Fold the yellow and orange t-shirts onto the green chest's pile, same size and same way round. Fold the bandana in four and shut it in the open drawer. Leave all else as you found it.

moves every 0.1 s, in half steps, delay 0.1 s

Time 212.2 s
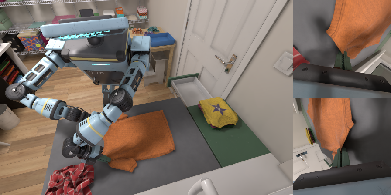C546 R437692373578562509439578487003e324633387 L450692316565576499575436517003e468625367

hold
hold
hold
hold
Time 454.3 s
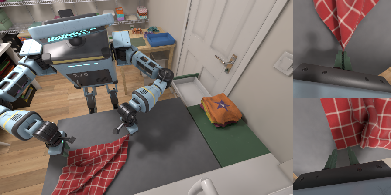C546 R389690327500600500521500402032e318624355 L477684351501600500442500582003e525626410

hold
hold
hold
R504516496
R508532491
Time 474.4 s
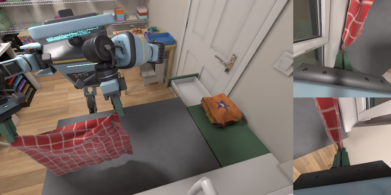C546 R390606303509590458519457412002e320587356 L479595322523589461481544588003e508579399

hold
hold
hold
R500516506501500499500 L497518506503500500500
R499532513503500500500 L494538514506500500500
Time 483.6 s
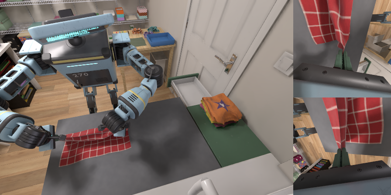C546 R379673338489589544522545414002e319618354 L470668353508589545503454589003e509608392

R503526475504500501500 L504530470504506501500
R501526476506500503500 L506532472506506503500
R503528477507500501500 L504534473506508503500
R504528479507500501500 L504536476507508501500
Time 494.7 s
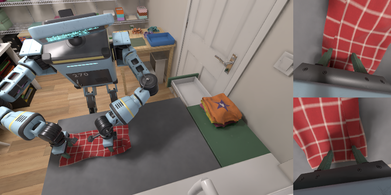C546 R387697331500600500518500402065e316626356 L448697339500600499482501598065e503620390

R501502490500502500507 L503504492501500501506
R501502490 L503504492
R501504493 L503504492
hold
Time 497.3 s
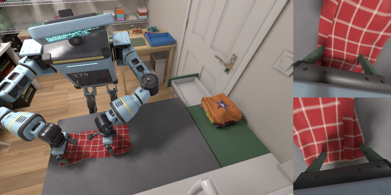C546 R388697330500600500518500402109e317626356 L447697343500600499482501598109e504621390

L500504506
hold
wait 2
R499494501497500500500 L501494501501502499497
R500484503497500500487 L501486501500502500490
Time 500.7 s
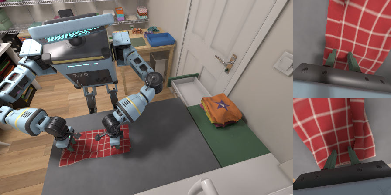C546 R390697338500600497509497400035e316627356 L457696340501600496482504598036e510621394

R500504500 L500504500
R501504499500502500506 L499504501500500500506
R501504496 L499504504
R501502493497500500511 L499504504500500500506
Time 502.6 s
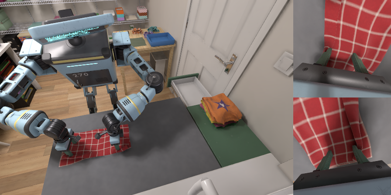C546 R391697335500600497509497400064e318627356 L456697343500600497482503598064e511621395

R501500493494500500500 L500502500499500499500
R501500493493500499511 L500502500496500499513
R501500493493500499500 L500502500496500499500
R501500493493500499506 L501504499496500499507
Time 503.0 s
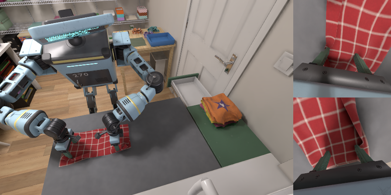C546 R391697333501600494509494401077e317627356 L456696343501600495482505598077e511621395

R501502490493500499500
R500502492494500500507 L500504500497500500507
R500502492 L500502497
R501502493497500500506 L501504499497500500507
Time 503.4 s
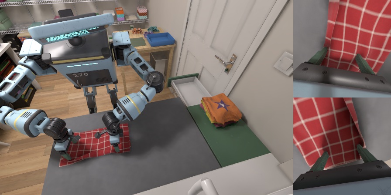C546 R391696332501600491509491401090e317627356 L457696342501600493482507598090e511621395

R501502490 L500504497
R500502492499500499507 L500504500499502499507
R500500489
R500502492500500500506 L500504500501500499507
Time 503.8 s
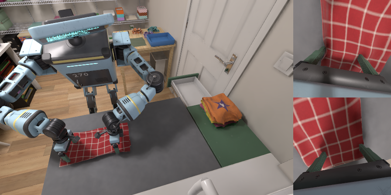C546 R391696330502600490509490401104e317627356 L457696342501600492483508598103e511621395

R501502490 L501504499
L500502497500500500500
hold
R500502497
hold
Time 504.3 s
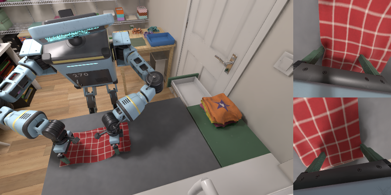C546 R391696329501600491509491401110e318627356 L457696341502600494482507598110e511621395

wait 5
L500502500500500500492
L500504503499500501500
L500504506497500500490
L499504507
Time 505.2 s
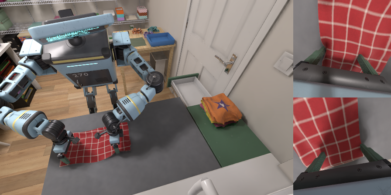C546 R391696329501600491509491401109e318626356 L457696342501600493482507598097e511621395

L499504507500500500495
L499504507
L499504507501500501494
L499504507
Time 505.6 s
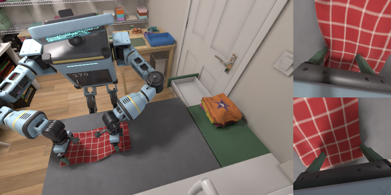C546 R391696329501600491509491401110e318627356 L456696343501600493483507598085e511621395

L499504507500500500494
L500504508501500499500
L500504508501500499494
L499504507501500501500
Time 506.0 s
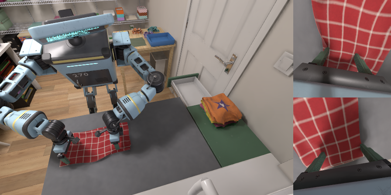C546 R391696329501600491509491401109e318627356 L456696345501600494483506598072e512621396

L500502506
hold
hold
hold
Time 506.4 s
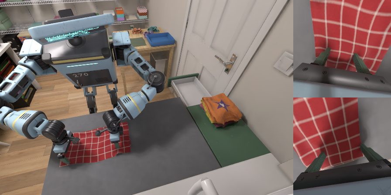C546 R391696329501600491509491401110e318627356 L456696346500600495483505598072e512621396

L500502500500500500503
L500500497501498499497
L504490493504496499497
L507484487506494500496
L508486480507496501500
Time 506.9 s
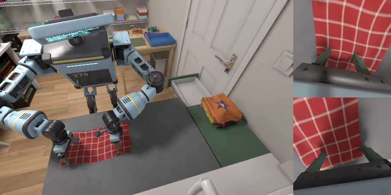C546 R391696329501600491509491401109e318627356 L457695345501600497481503598070e512621396

L510494476507498501494
L510496473
L511500474504500501496
L513500476507500501500
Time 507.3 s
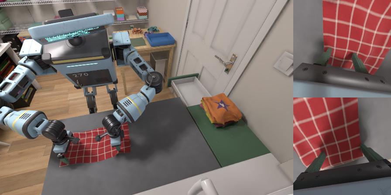C546 R391696329501600491509491401109e318626356 L459694340500600501479499598060e510620394

L511506480507500501500
L508516486
L506520494
L501512499
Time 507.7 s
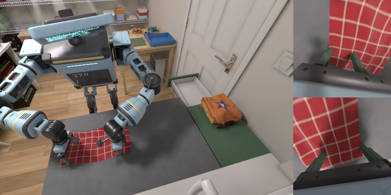C546 R391696329501600491509491401110e318626356 L461696336499600505479495598060e507622392

hold
L501502499
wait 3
L500504497
hold
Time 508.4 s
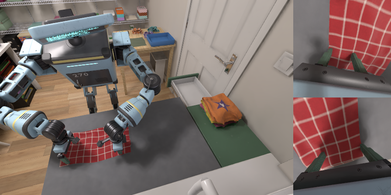C546 R391696329501600491509491401109e318626356 L461697336499600505479495598060e507622392

L500504500
L500504508
L499504513
L497504517
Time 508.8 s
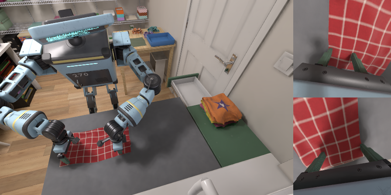C546 R391696329501600491509491401109e318626356 L461697337499600504479496598060e508622393

L499504518
L499504518
L497504517
L496504518
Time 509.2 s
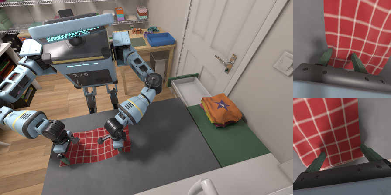C546 R391696329501600491509491401109e318627356 L461697340499600504479496598060e509622394

L496504518
L497504520
L499504516
L499504510
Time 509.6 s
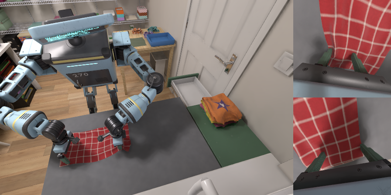C546 R391696329501600491509491401109e318627356 L460697343499600504479496598060e511623395

hold
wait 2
L501504499503500500490
L501504496504502501490
L501504493504502501490
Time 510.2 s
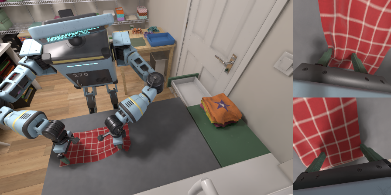C546 R391696329501600491509491401109e318627356 L460697343499600505479495598052e511623395

L500504492504500501490
L501504490504500501487
L503504492504500501490
L503504492504500501490
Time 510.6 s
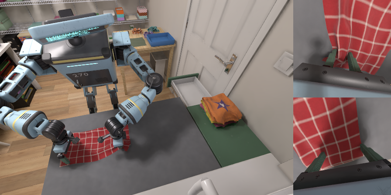C546 R391696329501600491509491401109e318626356 L460697342498600507480493598035e510623395

L501504490504500501490
L501504490506500500500
L500504492506500500493
L503504492506500500500
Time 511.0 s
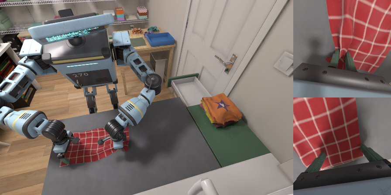C546 R391696329501600491509491401109e318627356 L461697340498599510480490597019e508623393

L503504492507500501496
L503504492
L501506493504500501495
L503506492510500501500
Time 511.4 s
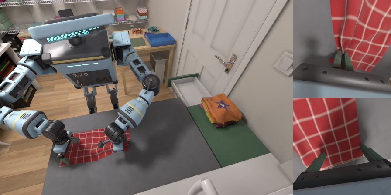C546 R391696329501600491509491401109e318627356 L461697338497599514480486597007e505624392

L503506492514500503500
L501506493511500503500
hold
hold
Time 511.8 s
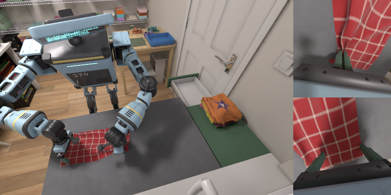C546 R391696329501600491509491401109e318627356 L461696337495597522480477595004e501625390

hold
hold
L503508494484500496510
L503508492472500492518
L501506490469500495500
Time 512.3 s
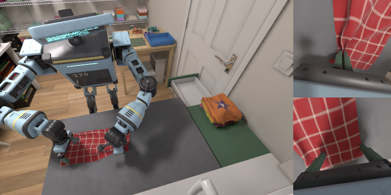C546 R391696329501600491509491401109e318627356 L461696337497599515480485597015e505624391

L503506489473500496513e526488514
L503504486479500496500
L503502486486500497512
L504500484490500499500
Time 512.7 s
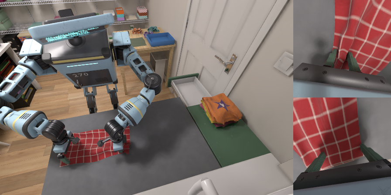C546 R391696329501600491509491401109e318626356 L462697334501600497480503598041e508622393

L503502486496500499512
L504502484
L503504486501500501512
L504504484501500501500
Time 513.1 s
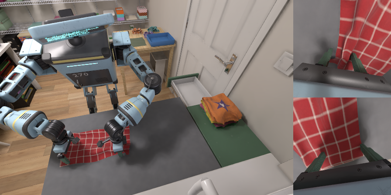C546 R391696329501600491509491401109e318626356 L463696331501600495479505598065e507622393

L503504486501500499512
L501502484499500499500
L501500487
L503484489
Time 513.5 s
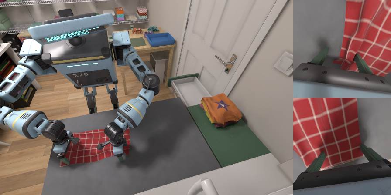C546 R391696329501600491509491401109e318626356 L463696329501600496479504598082e505622392

L504466493499498499496
L506460494499488499500
L506466494499478501493
L507472496499472501500
